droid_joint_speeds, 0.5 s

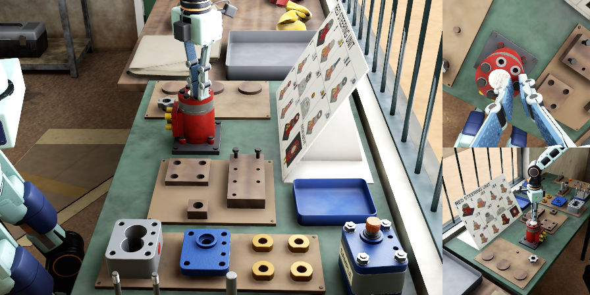R joints 2 28 6 109 -4 44 -26, 489 24 969, -1 0 -100, 54 -84 0, 12. Torso joints 401. Base. Camera 314 -1095 1527, 16 83 -53, 98 -21 -2

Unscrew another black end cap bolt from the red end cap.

[-0.37, 0.00, -0.49, 0.00, 0.34, 0.00, 1.81, 0.80, 0.000, 0.000, 0.000, 0.000]
